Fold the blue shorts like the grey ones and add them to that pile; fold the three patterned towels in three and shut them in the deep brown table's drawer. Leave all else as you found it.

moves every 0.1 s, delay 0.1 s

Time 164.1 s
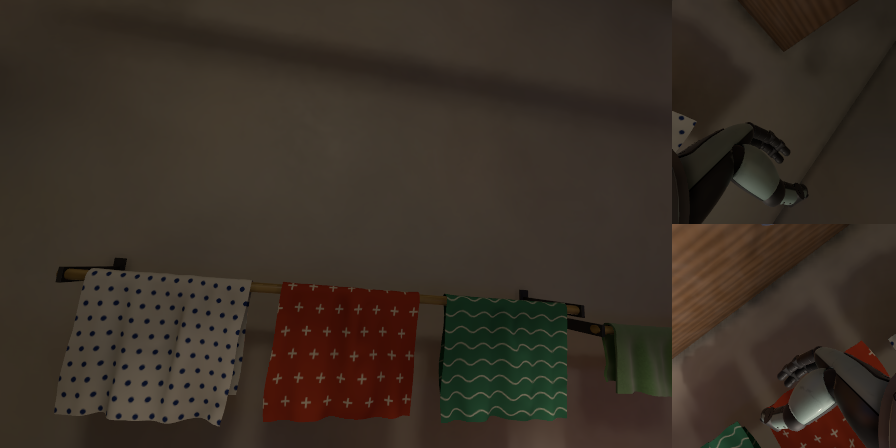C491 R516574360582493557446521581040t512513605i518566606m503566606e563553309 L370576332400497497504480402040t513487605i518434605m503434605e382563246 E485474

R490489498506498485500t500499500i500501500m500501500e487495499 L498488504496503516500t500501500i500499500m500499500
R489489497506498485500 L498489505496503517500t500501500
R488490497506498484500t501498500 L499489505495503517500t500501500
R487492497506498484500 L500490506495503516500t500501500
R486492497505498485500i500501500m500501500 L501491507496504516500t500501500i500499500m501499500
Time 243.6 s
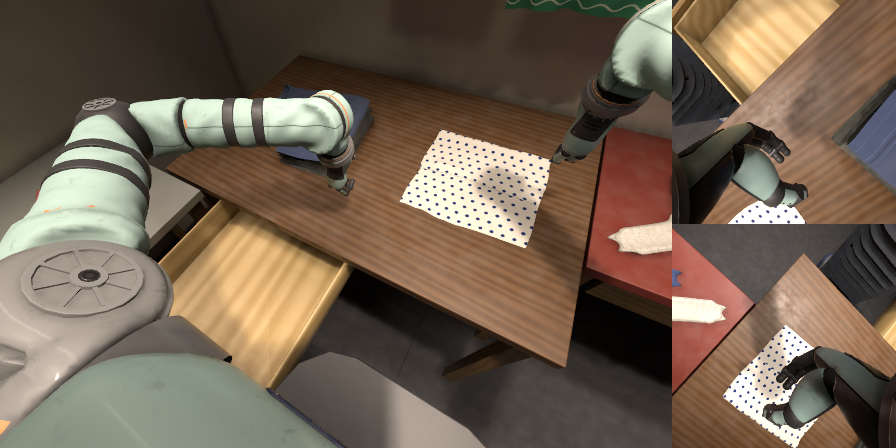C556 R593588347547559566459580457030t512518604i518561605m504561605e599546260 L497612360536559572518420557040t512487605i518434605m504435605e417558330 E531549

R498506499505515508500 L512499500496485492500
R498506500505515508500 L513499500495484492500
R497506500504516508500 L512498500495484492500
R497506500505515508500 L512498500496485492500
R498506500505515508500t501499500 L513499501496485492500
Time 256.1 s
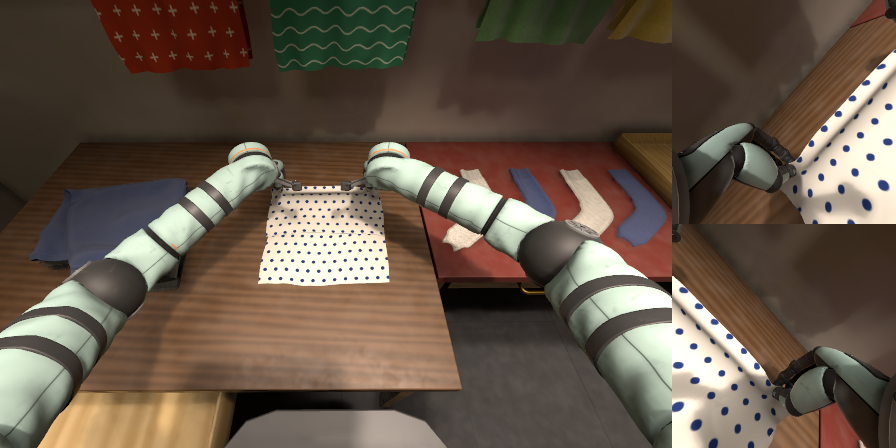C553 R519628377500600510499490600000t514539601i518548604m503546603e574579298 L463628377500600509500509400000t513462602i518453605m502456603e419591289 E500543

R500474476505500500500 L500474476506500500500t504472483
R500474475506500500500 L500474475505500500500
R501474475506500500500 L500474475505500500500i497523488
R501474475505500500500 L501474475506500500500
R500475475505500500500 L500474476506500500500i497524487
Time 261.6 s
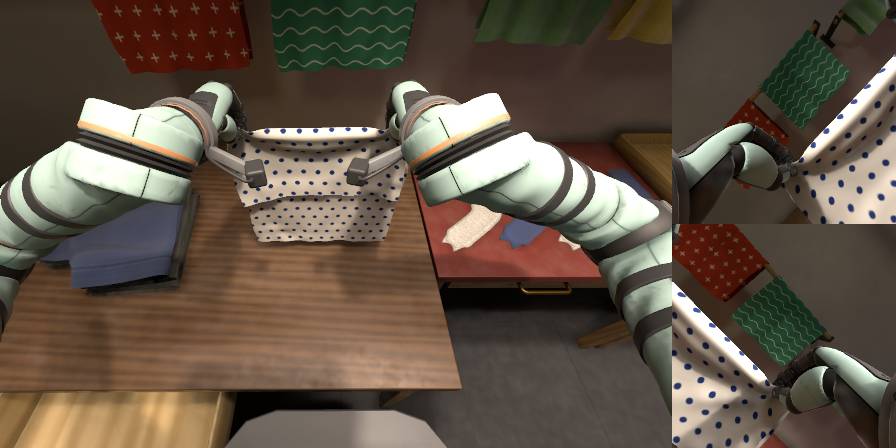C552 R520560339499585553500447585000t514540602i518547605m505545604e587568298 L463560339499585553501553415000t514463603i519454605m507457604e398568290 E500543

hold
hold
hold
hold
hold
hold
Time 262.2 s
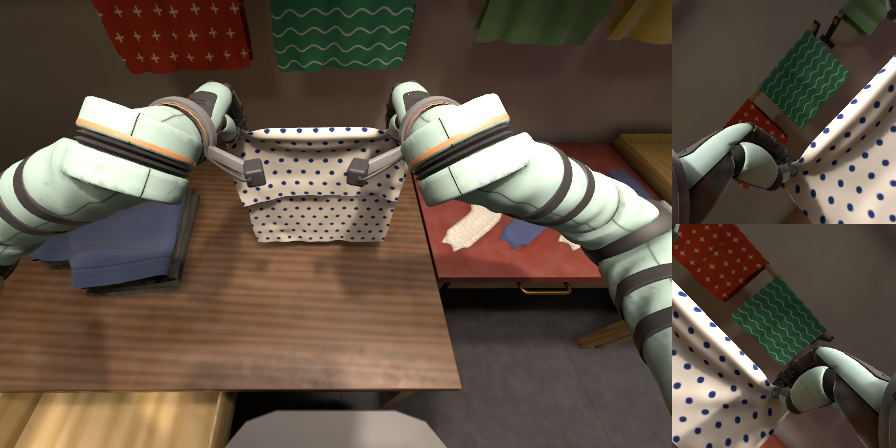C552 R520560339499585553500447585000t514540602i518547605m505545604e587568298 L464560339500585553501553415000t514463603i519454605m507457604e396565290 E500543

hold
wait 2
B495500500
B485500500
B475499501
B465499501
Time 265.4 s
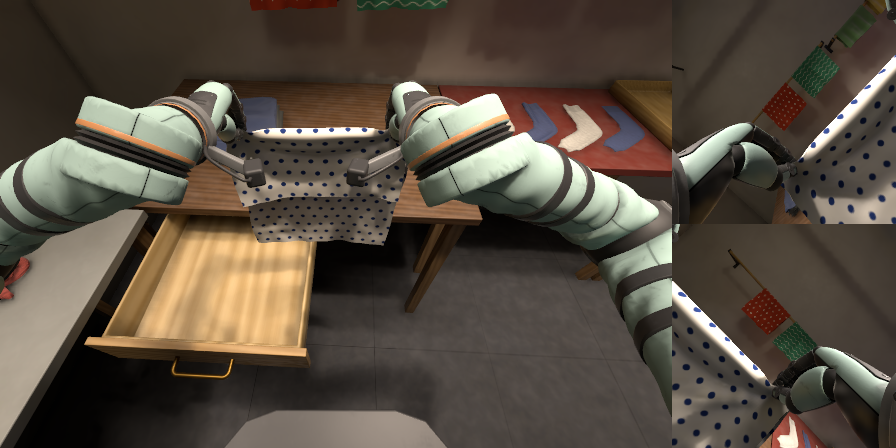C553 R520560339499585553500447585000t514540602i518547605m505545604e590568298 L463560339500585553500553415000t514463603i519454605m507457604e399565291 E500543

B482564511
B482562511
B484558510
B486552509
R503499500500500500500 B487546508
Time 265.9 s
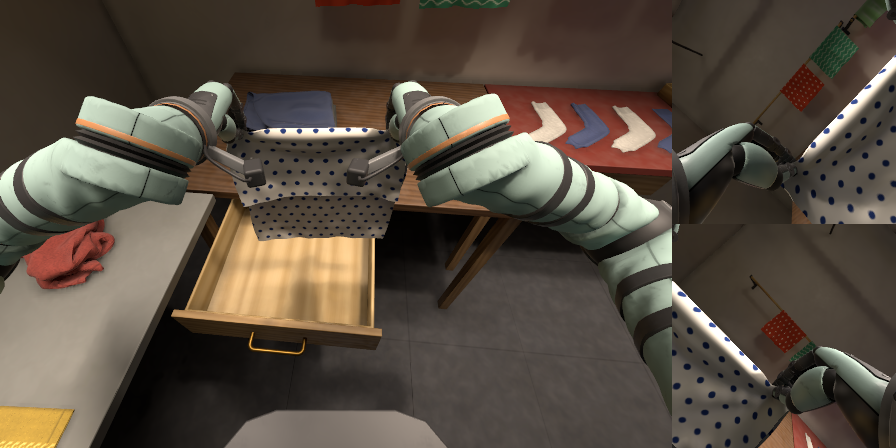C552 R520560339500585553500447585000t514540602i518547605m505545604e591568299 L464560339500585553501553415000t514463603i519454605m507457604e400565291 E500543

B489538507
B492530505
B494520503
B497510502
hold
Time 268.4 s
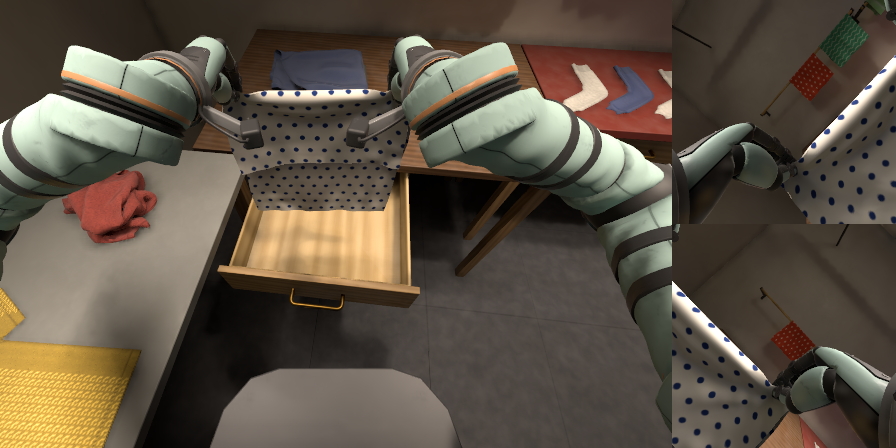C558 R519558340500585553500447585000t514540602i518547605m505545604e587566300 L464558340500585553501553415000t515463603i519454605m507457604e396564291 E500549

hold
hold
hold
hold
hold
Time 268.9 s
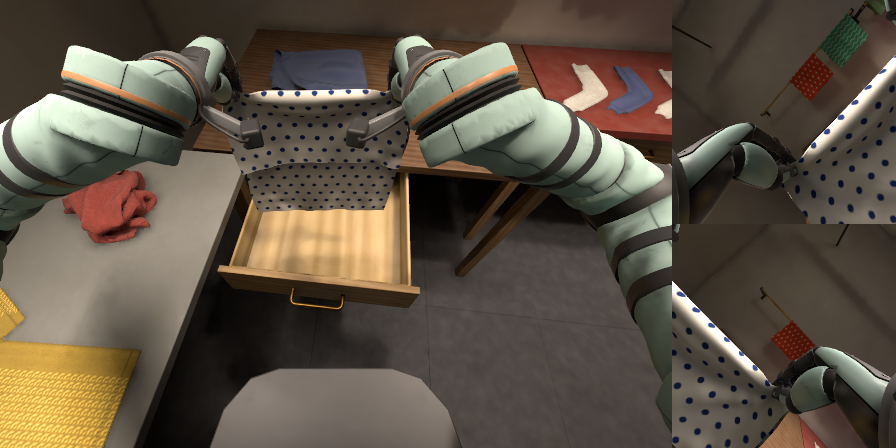C558 R519558340500585553500447585000t514540602i518547605m505545604e587566300 L464558340500585553501553415000t515463603i519454605m507457604e396564291 E500549

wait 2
R500499498 L500499499
R500503498 L501503499
R500508498499501500500 L501509500499501500500
R500515497498502500500 L501515501498502500500
R500521497498503500500 L501521502498503500500
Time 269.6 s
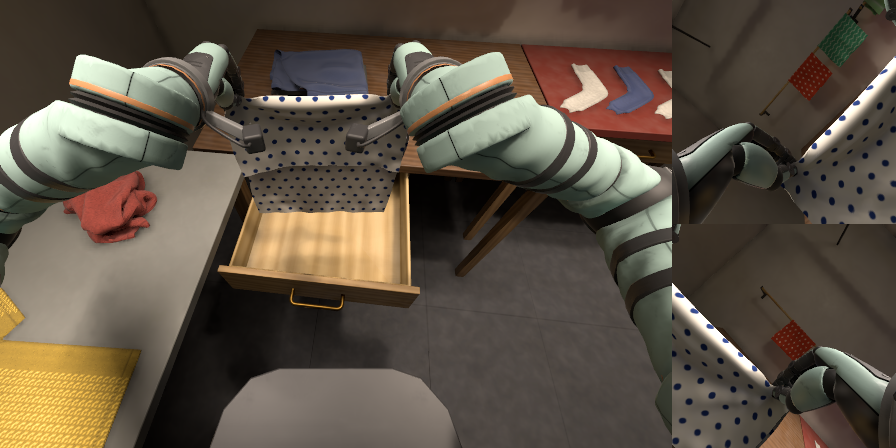C558 R519560340500585553500447585000t514540602i518547605m505545604e587568299 L464561340500585552500552415000t515463603i519454605m507457604e395565290 E500549

R500524497498503500500 L501523503498503500500
R500524497497503500500 L501523503498503500500
R500523497497503501500e501511495 L502523502498503500500
R500523496498503500500e502510495 L502523502498503501500
R501523497498503500500e501510495 L502524503497503501500
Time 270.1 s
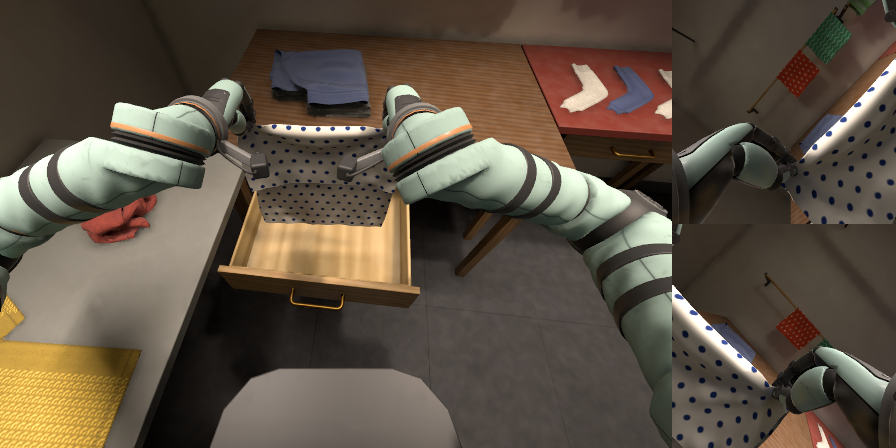C558 R519574339502588548505452587000t514540602i518547605m505545604e586576297 L464574342503587548495549413000t514463603i519454605m507457604e393572286 E500549

R501523497497503500500e501511494 L501523503497503500500
R500521497498503500500e500509495 L501520502498503500500
R500518497498502500500e501507496 L501517501499502500500
R500513498 L501513501499502500500
R501508498499501500500 L501509501
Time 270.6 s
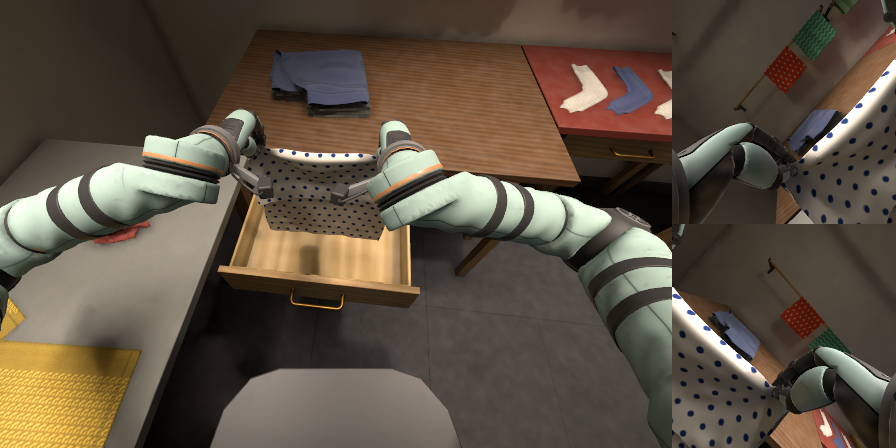C558 R520587338505589545510455589000t514540602i518547605m505546604e586581294 L465587344504589545490545411000t514463603i519454605m507457604e391576282 E500549

R501503499
R500500499
hold
hold
hold
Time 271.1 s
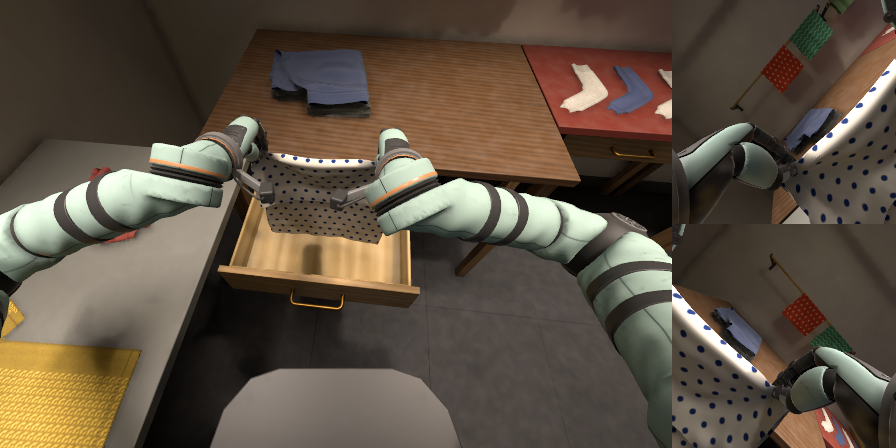C558 R520590338505590544511456589000t514540602i518547605m505546604e586583293 L465589345505590544489544411000t514463603i519454605m507457604e391577281 E500549

R501501502 L501502502499500500500
R501504506499500501500 L501505506
R502508511498500501500 L502509511498500500500
R503512514498500500500 L503512514498500500500
R503514515498500500500 L503514515498500500500
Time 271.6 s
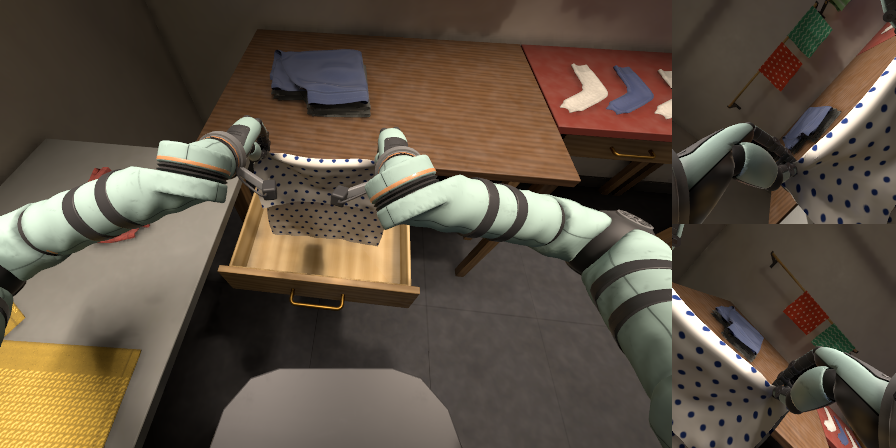C558 R520592341505591542511458590000t514540602i518547605m505546604e588581293 L465592348505591542489542410000t514463603i519454605m507457604e392577282 E500549

R503514515497500500500 L502514515498500500500
R502514515e503493502 L502514515498501500500
R502514515498500501500e502493502 L502514515498501500500
R502515514498500501500e501496502 L502514514498500501500
R503515514498500501500 L503515514498500501500
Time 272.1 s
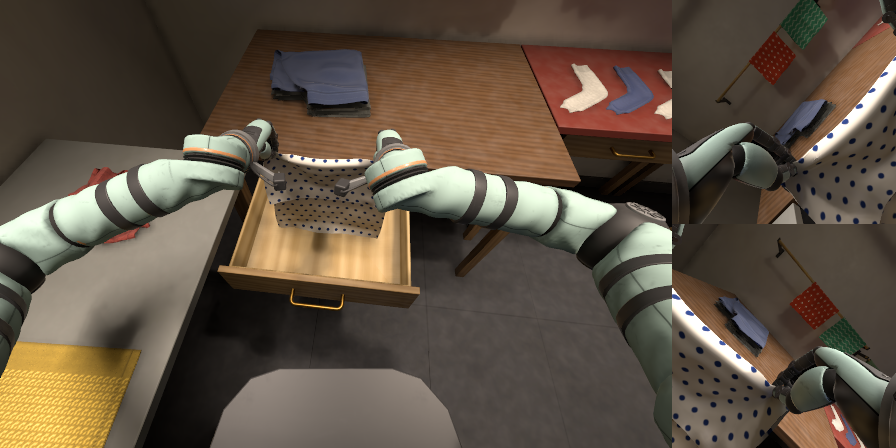C558 R521601350505592538511462592000t514540602i518547605m505546604e589578294 L467601357505593538489538408000t514463603i519453605m507457604e396579284 E500549

R503515514498500501500 L503515514498500500500
R502514515498500501500 L502514514498500500500e509500506
R502515514498500500500 L502514514498500500500e509499506
R502515513498500500500 L502515514498500500500e510502506
R502515514498499501500 L502515514e511503506
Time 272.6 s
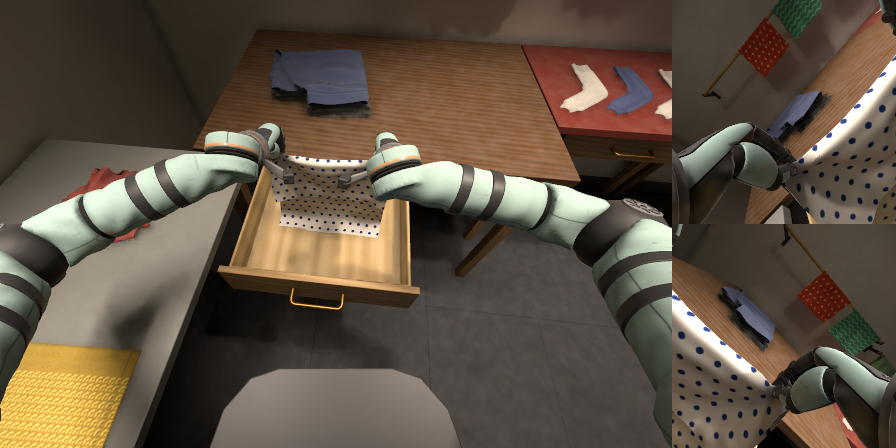C558 R522611359504594534512466593000t514540602i518548605m505546604e588578295 L468611365504594533489533406000t515463603i519453605m507457604e401580287 E500549

R502515514498499501500 L502515514498500500500
R502515513498500500500 L502515514498500500500
R502515513498500500500 L501516513498500500500
R502515513498500501500 L502516513498500500500
R502516513498500501500 L502515513498500501500
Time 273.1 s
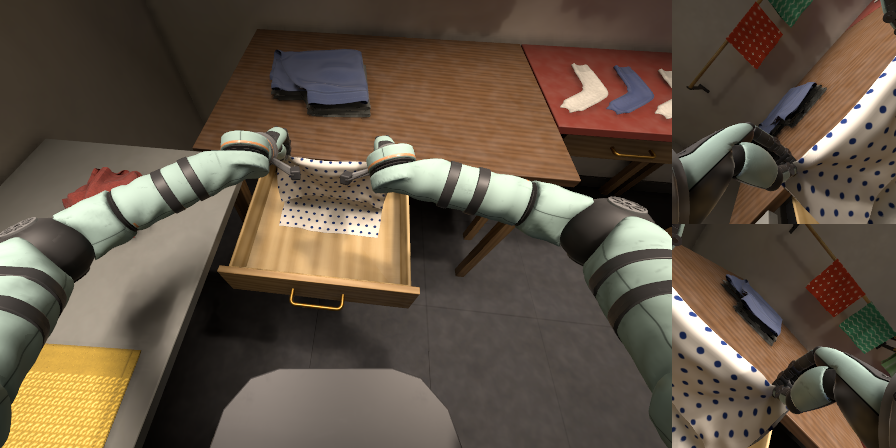C558 R523620367504595530511470595000t514540602i518548605m505546605e585578296 L469621373504596529488529405000t515462603i519453605m507457604e407582290 E500549

R502516513498500500500 L502515513
R502516513498500500500 L502516512499500500500
R502514511498500500500i498476487 L502514511498500500500
R501512509e491499504 L501512509498500500500
R501508506499500501500 L501509506
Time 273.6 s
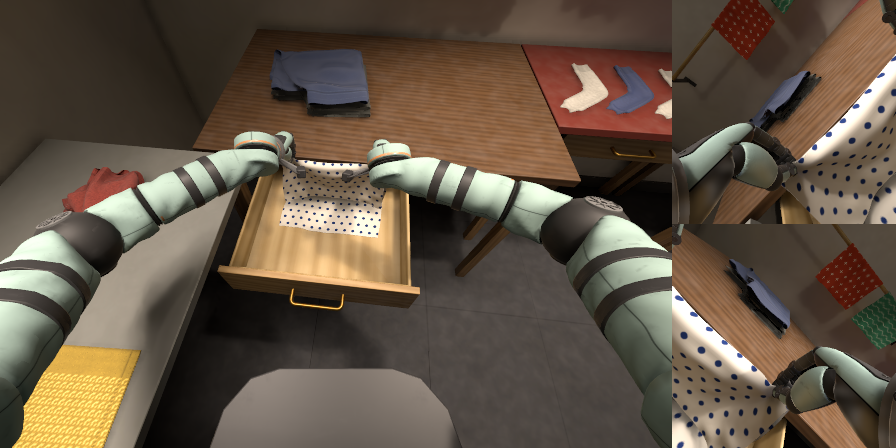C558 R524630374503597525512475596000t514540602i518548605m505546605e580580297 L470630381503597525488525404000t515462603i519453605m507457604e415583293 E500549

R501505504i498476487 L501505504
L501501501500500500500
R500499499
hold
L500498499
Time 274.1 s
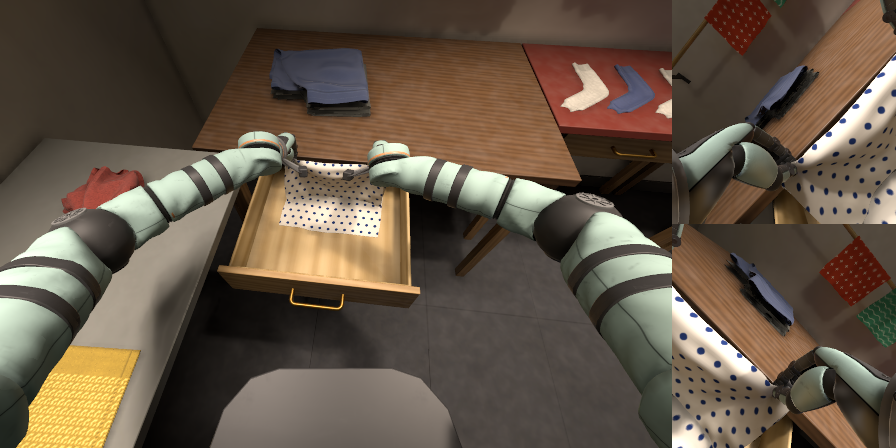C558 R524633377503597524512476596000t514540602i518548605m505546605e578579297 L470633383503597524488524404000t515462603i519453605m507457604e418583294 E500549

hold
L500498499
hold
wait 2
R501501502 L500501502
R501503504 L501503504
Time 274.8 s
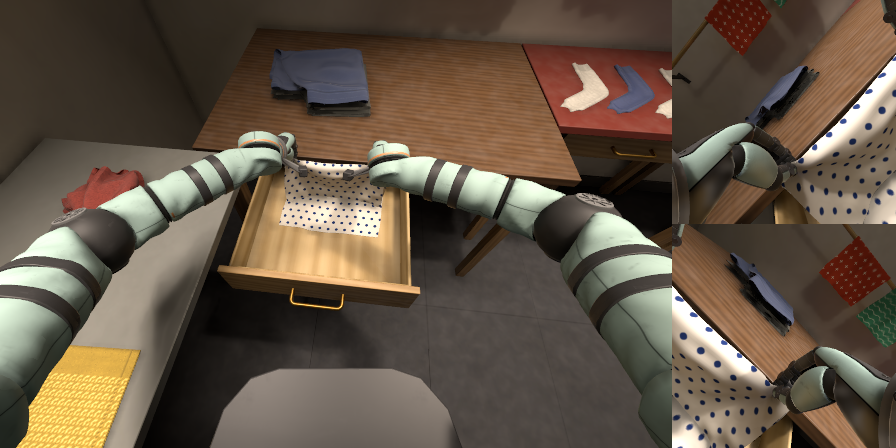C558 R524634377503597524512476596000t514540602i518548605m505546605e578579298 L470634384503597524488524404000t515462603i519453605m507457604e418583294 E500549

R501506502 L500506502
R500508498 L500509498
R499509493 L500509493
R499509489 L499508489
R498509486 L498509486e495505495
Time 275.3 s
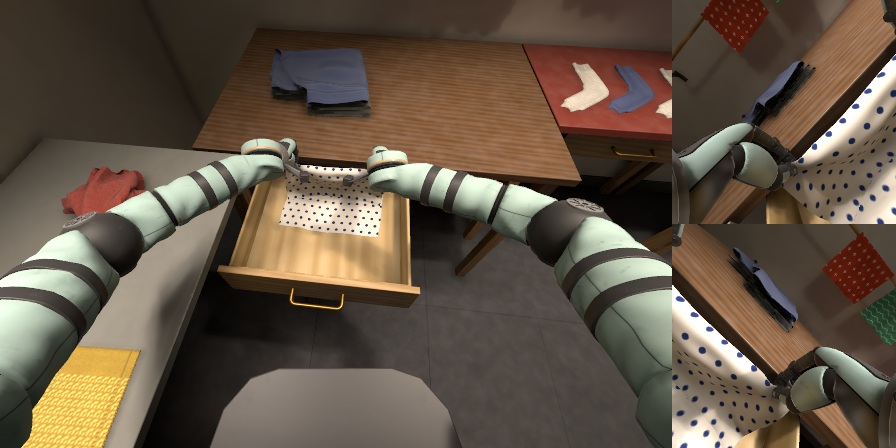C558 R524639376503597524512476596000t514540602i518548605m505546605e576581297 L470638383503597524488524404000t515462603i519453605m507457604e420585294 E500549

R498509485 L498509484
R498509483 L498508483
R498509482 L498509481
R498509482 L498509481
R498509482e502506495 L498509482
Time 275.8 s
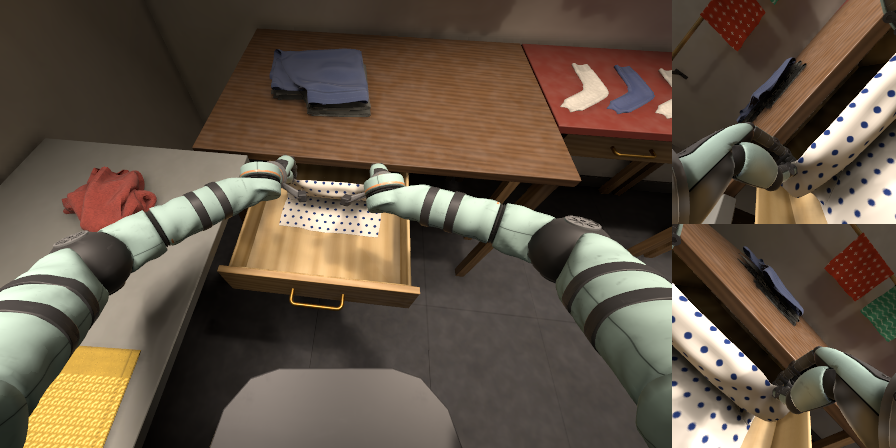C558 R523645368503597524512476596000t514540602i518548605m505546605e579586293 L469644374503597524488524404000t515462603i519453605m507457604e415589289 E500549

R499509483 L498510484
R499510485 L498510485
R498511486 L498510486
R498510487 L499510487
R499510487 L499511487
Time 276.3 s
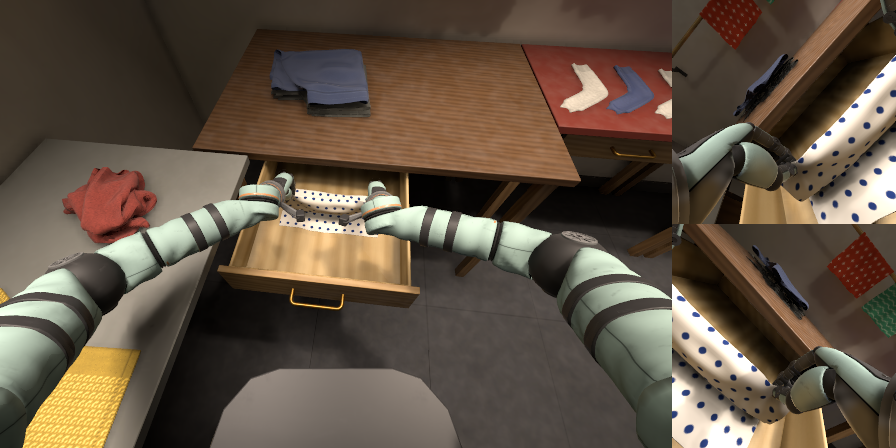C558 R522651360503597524512476596000t514540602i518548605m505546605e580591290 L468651366503597524488524404000t515462603i519453605m507457604e412594284 E500549

R499510487 L499510487
R499511487 L499511487
R498511488 L499511488
R499512488e497505497 L498511488e499504495
R499511488 L498511488
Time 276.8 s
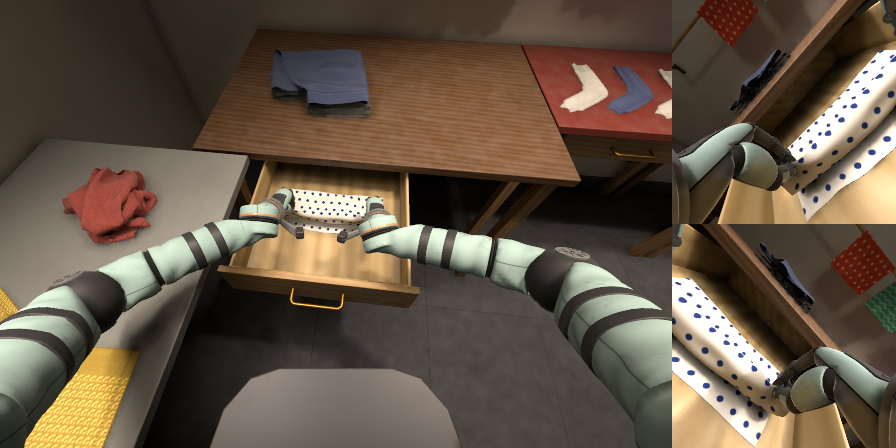C558 R521658353502597524512476596000t514540602i518548605m505546605e580595286 L467658360503597524488524404000t515462603i519453605m507457604e411599279 E500549

R499511488 L499511488
R499512488 L499511488
R499511489 L499511489
R499508491 L499509491
R500506493 L500506493
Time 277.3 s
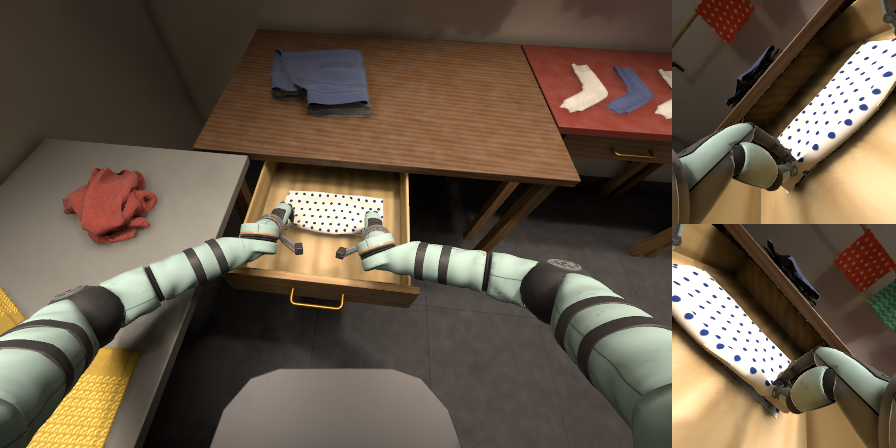C558 R521665348502597524512476596000t514540602i518548605m505546605e579599283 L466665354503597524488524404000t515462603i519453605m507457604e410602274 E500549

R500504495 L500504495
hold
hold
hold
Rt503524485i498478488m499490494 Lt503473485i497522489m497509495
Rt501513494i498486494m499494497 Lt501485493i498514494m497505497
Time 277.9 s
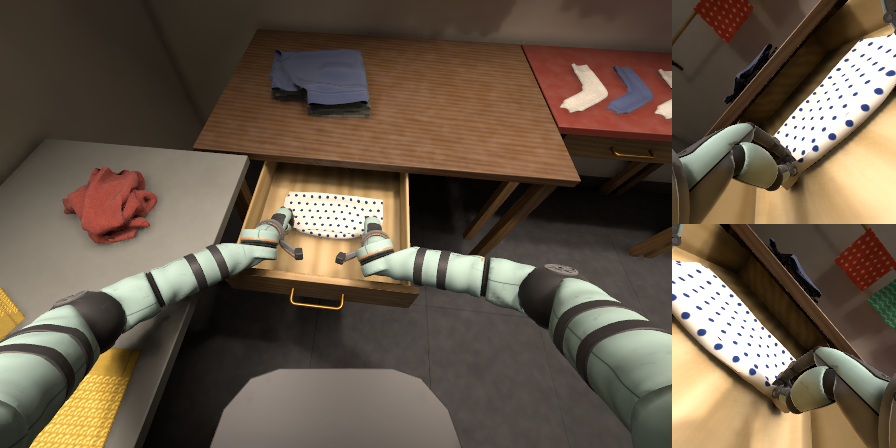C558 R521667346503597524512476596000t514540602i518548605m505546605e579600282 L466667353503597524488524404000t515462603i519453605m507457604e410604273 E500549

Rt500496501i499498499m499501500 Lt499502500i499502499m499497500
Rt500490503i500501500m500503501 Lt498508502i499498500m500494501
R500499499t500488503i501501500m500503500 Lt498509502m500494501
Rt500489502i501501500 Lt498508502i499497500
Ri500503500m500504500 Lt500506501i500496500m500496500
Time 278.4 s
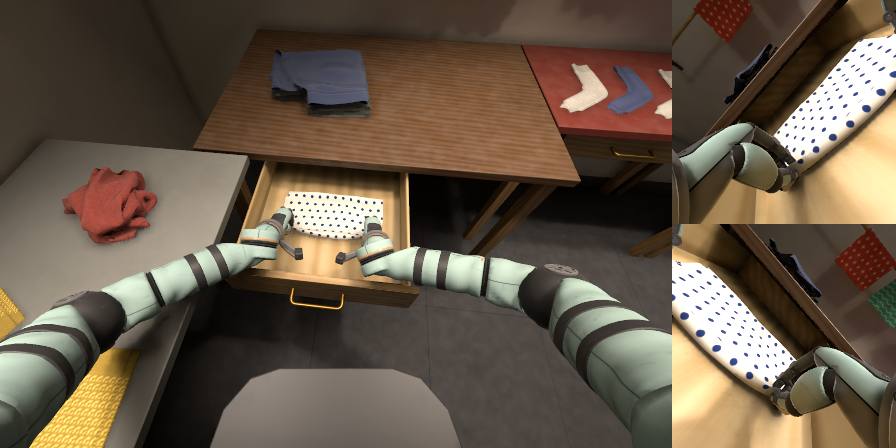C558 R521667346503597524512476596004t513532604i517548605m503548605e579600282 L466667353503597524488524404004t513468604i518452606m504452605e410604273 E500549

Rt500497500m500503500 L500498498t500503500m500498500
R500498498 Li500498500
Rt500501500
Rt500498500i500503500m500503500 Lt500502500i500498500m500497500
L500499499
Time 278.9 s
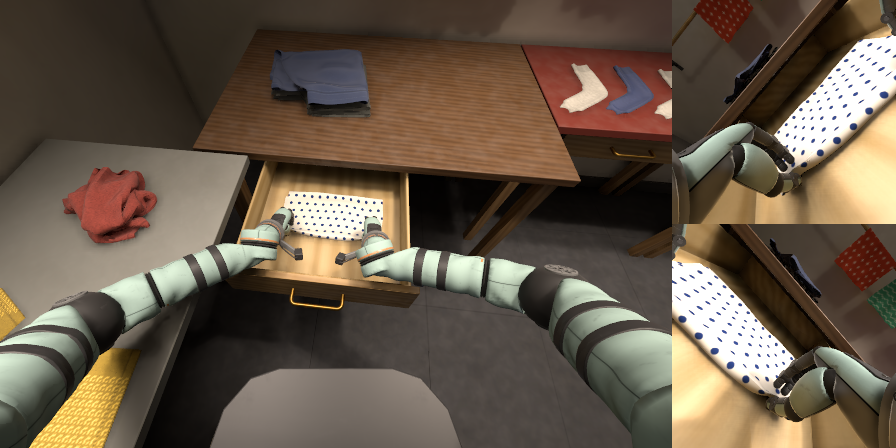C558 R521667346502597524512476596013t513526605i517551605m503552605e579601282 L466667352503597524488524404013t513474605i518448606m503448605e410604273 E500549

R500498497t500496500i500505500m500504500 L500499497t500504500i500496500m500495500
R500498494499500500500 L500498494499500500500
R499496490498500500500t500496500i500504500m500504500 L499495490498500500500t500504500i500496500m500497500
R498494487497500500500t500496500i500503500e504499500 L498493487497500501500t500504500i500496500m500497500
R499489489t500496500i500504500m500504500e506497501 L498489489t500504500i500496500m500497500
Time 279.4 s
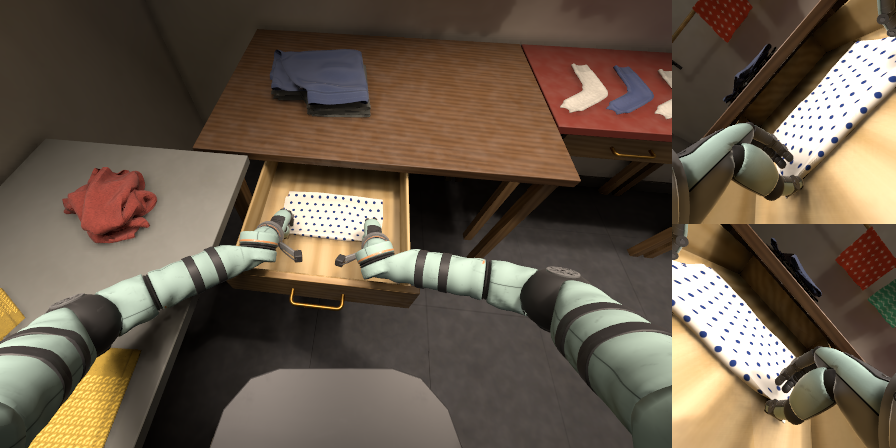C558 R520666343502597522512477597021t513522605i517556605m503556605e580601281 L466666350503597522488523403021t512478605i518444606m503443605e408604271 E500549

R500482495t500497500m500503500e506496502 L500483495t500504500i500497500m500497500
R500477499t500496500i500504500m500504500e506494503 L501477499t500503500i500497500m500497500e493491506
R501475501 L501474501t500503500i500497500m500497500
R500474501t500497500i500503500m500503500 L500474501t500503500i500497500m500497500
R500475501501500500500 L500475501
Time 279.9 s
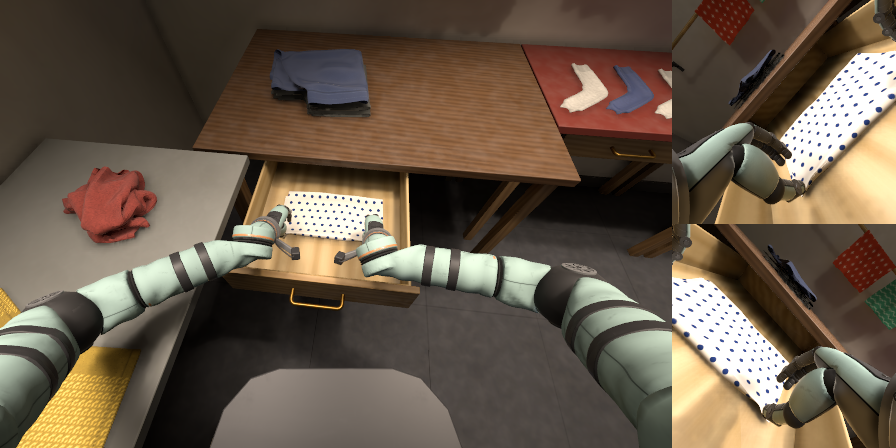C558 R520657341502598521512479597032t512517605i518562605m503562605e584599282 L466657348502598521488521403031t512482605i518439606m503439605e404600272 E500549

R501476502t500497500i500502500m500502500 L500476502501500499500t501503500i500498500m500497500
R501477502501500500500e503492505 L500477503502500499500i500498500m500498500
R500479503502500500500i500502500m500502500e502492506 L501478503502500500500i500498500m500498500
R500481503 L501480502
R501484502501500499500 L500484502501500500500t500501500i500499500
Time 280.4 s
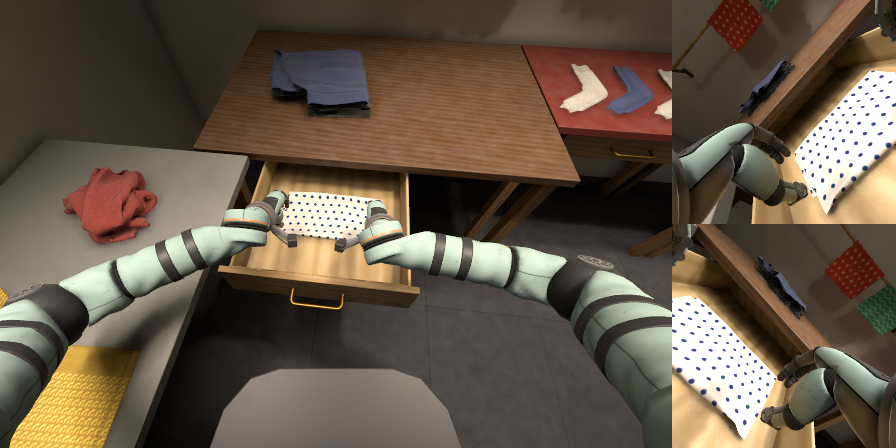C558 R520645343502597523512477597038t512514605i518564605m503564605e586595284 L466645349503597523488523403037t513486605i518436606m503435605e401597274 E500549

R501487502 L500488502
R500492500 L501492501
hold
hold
L500498499
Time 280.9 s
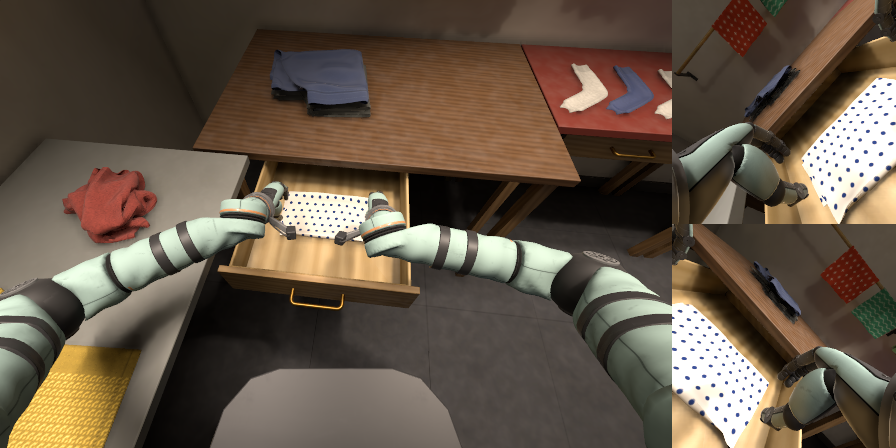C558 R520640343503597524512476596039t512514605i518565605m503565605e587594284 L466639350503597524488524404039t513486605i518435606m503435605e400596275 E500549

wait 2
R505497499499499497500 L495497499500500503500e498495504
R511495499498499493500t501499500 L490495500500500508500t500501500i500499500m500499500
R518492500497499489500 L484493500499501512500
R523489500495498485500i500501500m500501500e507488506 L478491501498501516500
R524488499494497483500t500499500e506486507 L477488502498501517500
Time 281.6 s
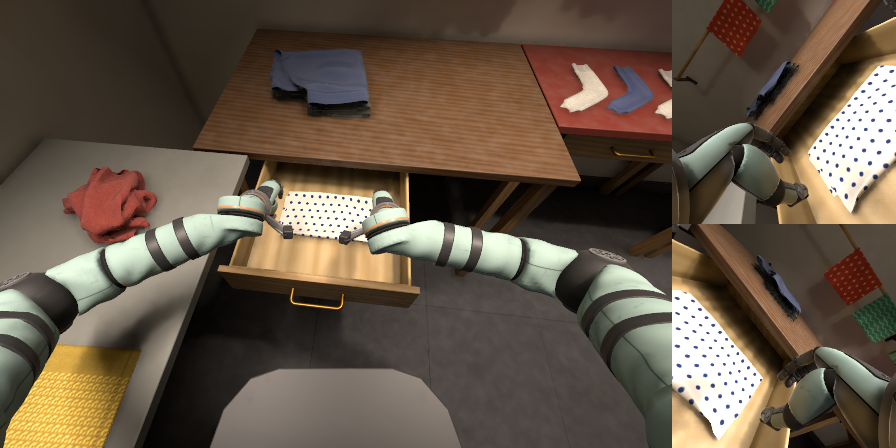C558 R525638343513597521508478597039t513513605i518565605m503565605e588593285 L461638350493597523485522404040t513487605i518434606m503434606e399593276 E500549

R525487499494498483500e506488505 L477487502499501517500
R524486499495498483500e505490505 L478486503499502518500
R524485499495497483500e505490505 L479486503499502518500t500501500
R523484501496497483500e505489505 L479484503499501518500
R524482502496497483500 L479482504500501518500
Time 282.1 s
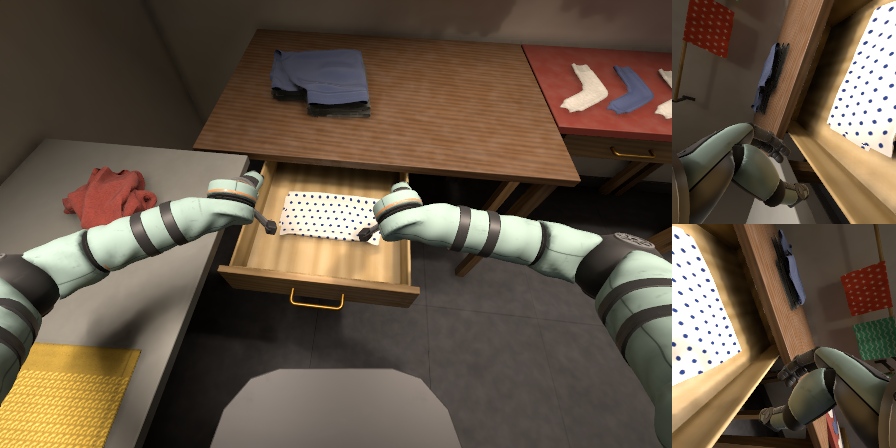C558 R540631343542590513497487599041t513513605i518566605m503566605e592586288 L447631352462590521476513404041t513487605i518434606m503434606e396586280 E500549

R523480503496497483500 L480481505500502517500
R522479505497497483500t500499500i500501500 L481480505500503517500i500499500m500499500
R521478505497497483500 L482479505500502518500
R520477505497497482500 L483478506500502518500
R519477506497496482500 L484477507501503517500e499486508
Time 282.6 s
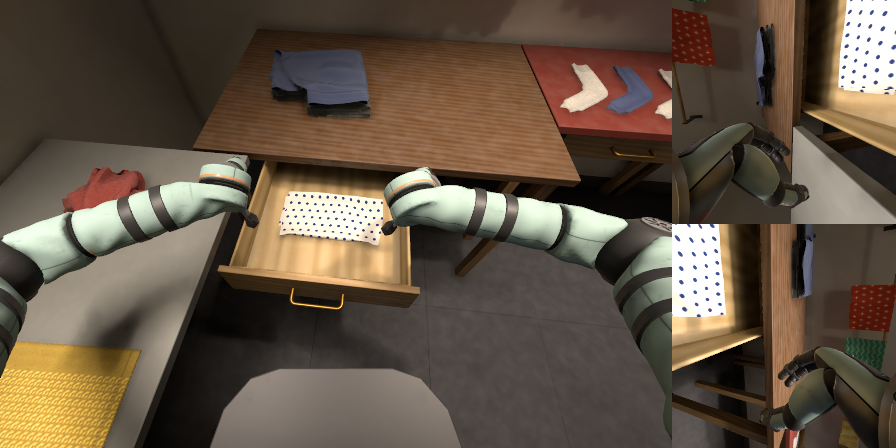C558 R553620346568573511488496599042t513512605i518567605m503566605e595580290 L435621355435572523470503405042t513488605i518433606m503433606e395580283 E500549

R517477507498496483500m500501500e503483506 L485477507502503517500t500501500e499485507
R517476507499496483500 L486476507501502517500
R516475508499496483500 L488475507501503517500
R514475508498496483500 L490476507502503517500
R511475509498496483500t500499500i500501500 L491476507502503517500i500499500m500499500
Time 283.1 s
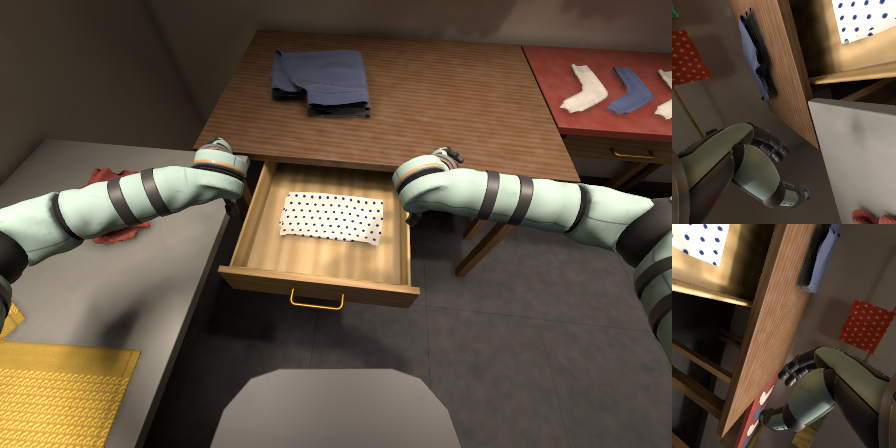C558 R564607350587547515480505598043t513512605i518567605m503567605e598572292 L427608360417547529464494407043t513489605i518433606m503433606e394573286 E500549

R509475510499495483500 L494475508501503518500
R508475510500495482500m500501500 L496476508502503517500
R507475509500496483500e498481507 L498476508502503517500
R506475510499496483500 L498475508502503517500
R505476510499495483500 L498477507502504517500e503485507
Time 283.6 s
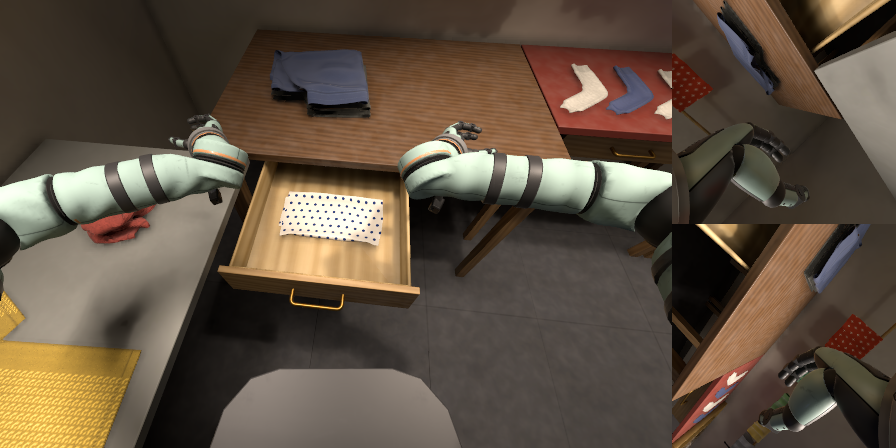C558 R569593357596516522475515596044t513511605i518568605m503568605e598563295 L423594365408517535463485409044t513489605i518432606m503432606e395567289 E500549

R503477510500495483500t500499500 L499478507502504517500t500501500i500499500
R500477510500495483500 L501478508502504517500
R498478511500495483500i500501500 L503478508502504517500m500499500
R496479511500495483500 L506479508502503517500
R495480511500495483500 L508481507502503517500t500501500
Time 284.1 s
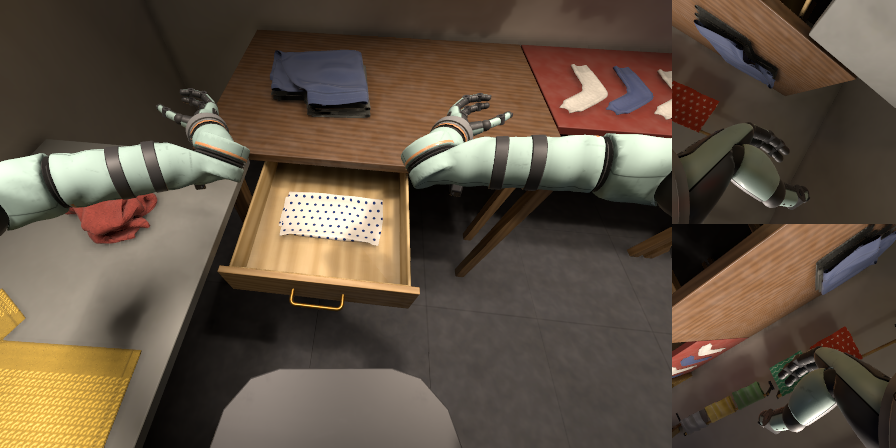C558 R570580364594485531473525593045t513510605i518568605m503568605e596554297 L423582370410485542463475411045t513489605i518432606m503432606e396560292 E500549

R494482511500495483500 L510482507502504517500
R492484510500495483500t500499500m500501500 L511483507501504517500
R490485510500494484500e489483506 L513485507501504517500e510488509
R489485510499494484500i500501500 L514486507501504517500i500499500
R487486510499495483500 L516487507501504516500
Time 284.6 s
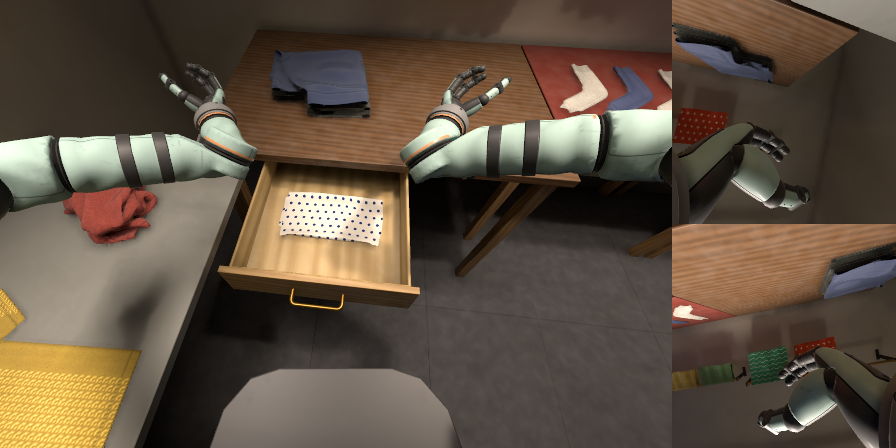C558 R566570370580456540473534590046t513510605i518568605m503569605e592546300 L429572375423456547466466412046t513490605i518432606m503431605e400555296 E500549

R485488510500495483500 L518489506501504516500t500501500m500499500
R484492510500494484500 L519492506501505517500
R482496510499494484500m501501500 L520496507500505517500
R481498510498494483500 L521498507500504517500
R480499510498494483500t500499500e480492507 L522499506500504517500i500499500e517494509
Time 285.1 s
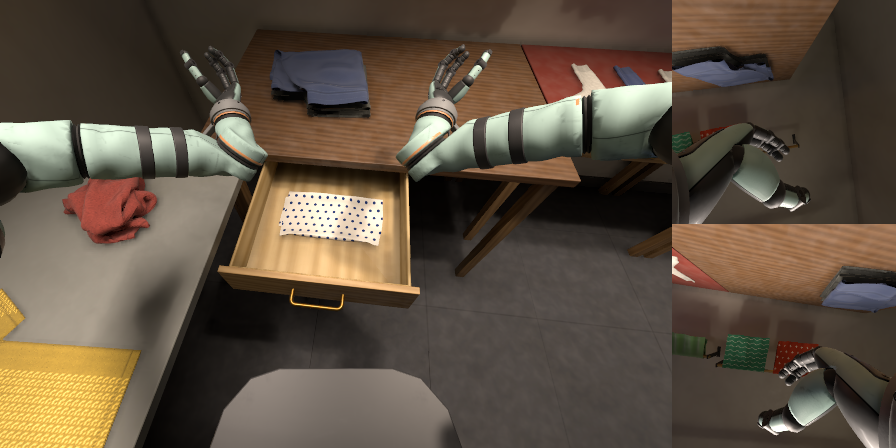C558 R556565377558434548476543587047t513510605i518569605m503569605e585541303 L440567380445434551472457414047t513491605i518431605m503431605e406551299 E500549

R479500509499494484500e479493506 L524501506499505516500e518493509
R478500509499493484500i500501500 L525501507499505516500t500501500m500499500e519494508
R478501509498493484500 L525501507499505517500
R477503509497493484500 L526503506498506517500
R476506509497493484500 L527506506497506516500
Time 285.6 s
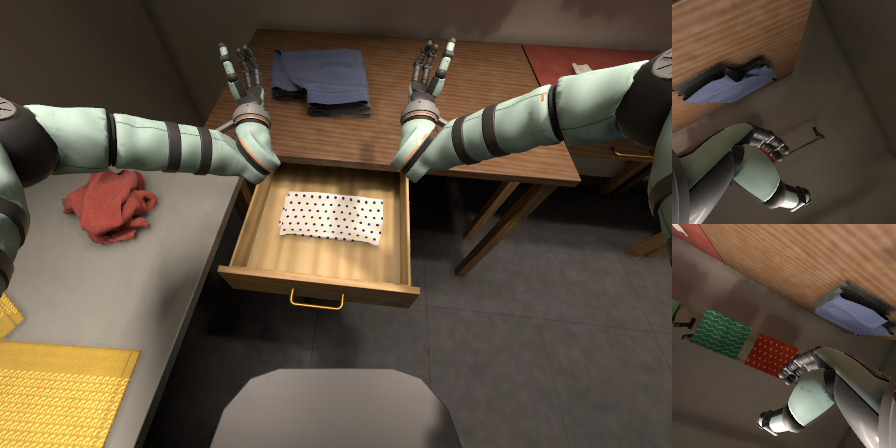C558 R543565383527421555481552584048t513509605i518570605m504570605e575537306 L454567384474421555480448417048t513491605i518430605m503430605e415548304 E500549

R476508508497493484500e485507504 L526509506497506515500
R478511507497494486500e490512503 L524511505498505514500
R481511506498494488500t500499500m500501500e492512502 L522511504498504513500
R485508504498495491500e493509502 L517508503498504509500
R489506502498497493500e495507501 L512505502499503506500
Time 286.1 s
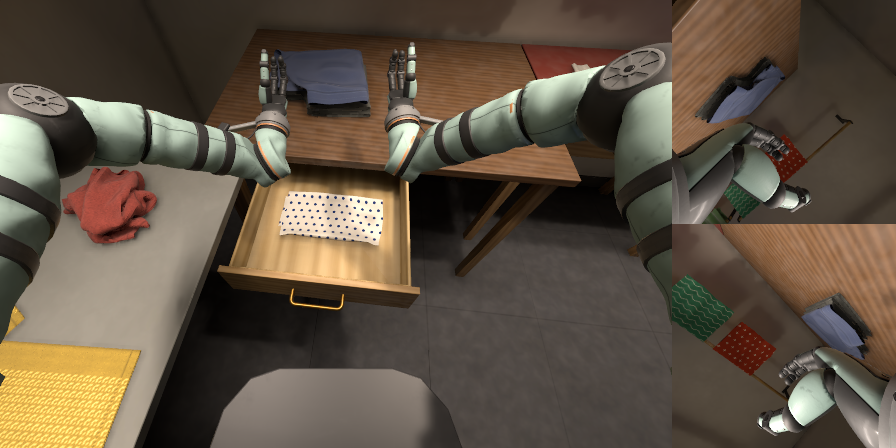C558 R530571389498420560487560579049t513509605i518570605m504570605e568540307 L469573388502420560488440421049t513492605i518430605m503430605e425547306 E500549

L506502500
L501499499499500501500
R500498498
hold
hold
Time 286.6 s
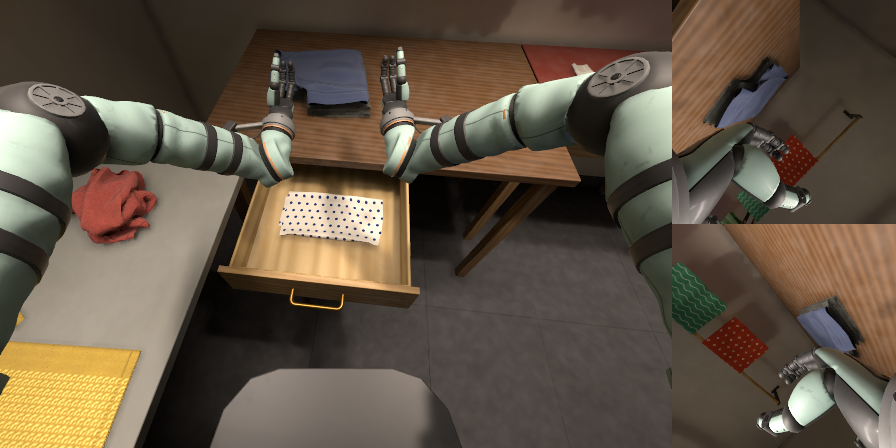C558 R527573389491421561489562578050t513508605i518570605m504571605e568541308 L472575389508421561490438422049t513492605i518430605m503430605e427547307 E500549

hold
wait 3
B500498500
B502491498
L501498498 B504480496
B506470494
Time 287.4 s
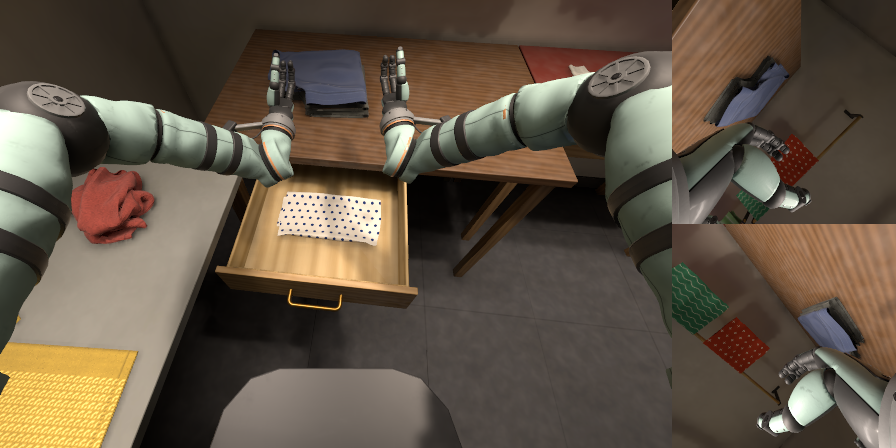C558 R527572390491421561489562578050t513508605i518570605m504571605e568541308 L472575389508421561489438422049t513492605i518430605m503430605e428548307 E500549

B507461492
B509453490
B510446489
B511441488
B511437487
